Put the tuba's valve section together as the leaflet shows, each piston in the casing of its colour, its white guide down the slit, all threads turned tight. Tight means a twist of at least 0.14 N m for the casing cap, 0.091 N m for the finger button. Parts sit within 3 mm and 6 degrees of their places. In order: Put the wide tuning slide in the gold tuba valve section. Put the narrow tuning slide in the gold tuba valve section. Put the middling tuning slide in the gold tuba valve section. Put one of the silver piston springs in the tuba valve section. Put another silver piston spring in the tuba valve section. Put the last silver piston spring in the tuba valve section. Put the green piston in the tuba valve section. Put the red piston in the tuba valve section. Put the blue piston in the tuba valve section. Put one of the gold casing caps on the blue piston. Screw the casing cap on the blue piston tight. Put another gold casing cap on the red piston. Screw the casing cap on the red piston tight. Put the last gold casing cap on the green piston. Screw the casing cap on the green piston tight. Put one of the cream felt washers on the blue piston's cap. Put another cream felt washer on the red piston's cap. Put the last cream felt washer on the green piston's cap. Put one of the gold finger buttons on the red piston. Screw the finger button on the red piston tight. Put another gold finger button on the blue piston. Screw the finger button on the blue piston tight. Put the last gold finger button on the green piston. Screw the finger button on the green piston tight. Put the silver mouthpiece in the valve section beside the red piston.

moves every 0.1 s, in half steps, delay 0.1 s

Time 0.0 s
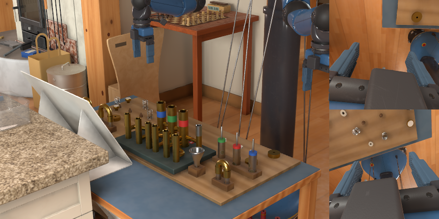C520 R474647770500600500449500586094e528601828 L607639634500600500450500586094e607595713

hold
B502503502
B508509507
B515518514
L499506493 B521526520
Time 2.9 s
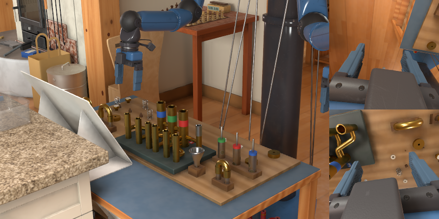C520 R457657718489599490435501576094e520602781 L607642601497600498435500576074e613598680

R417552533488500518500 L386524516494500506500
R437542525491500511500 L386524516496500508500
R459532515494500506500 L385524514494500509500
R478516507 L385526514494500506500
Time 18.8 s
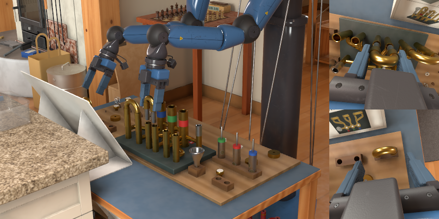C520 R423670751457583464436500577085e524619799 L481656663485598487436500577055e563603702

L504514502
L504516502
L503518501501498502500
L503522501
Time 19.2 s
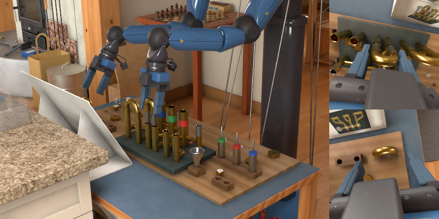C520 R423670751457583464436500577085e524619799 L481659663485598487436500576055e563603702

L500528500500500500500
L500532500
L500532500
L501528502
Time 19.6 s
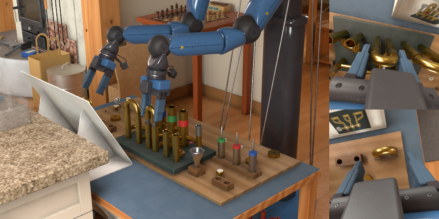C520 R423670751457583464436500577085e524619799 L481666663485598487435500576055e563603702

L501520502
hold
hold
L500504500
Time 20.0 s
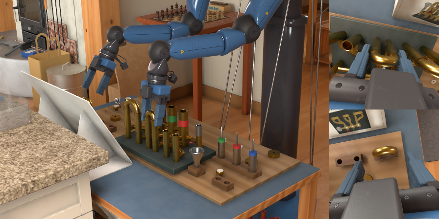C520 R423670751457582464436500577085e524619799 L481669663485598487435500576055e563603702

hold
R500500500
L500500500500500500500
hold
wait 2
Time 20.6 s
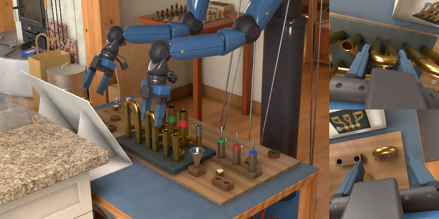C520 R423670751457583464436500577085e524619799 L481669663485598487435500576055e563603702

R489512491 L500500500500500500510
R475526480 L500500500500500500509
R474536479
R480544484500502500500
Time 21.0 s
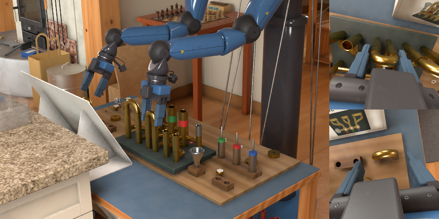C520 R420673749457583464436500577085e520618798 L481669663485598487435500576055e563603702

R489548491
R498548497 L500494500
R500540500 L502476499
R500526500500500500460 L504454499502500499500
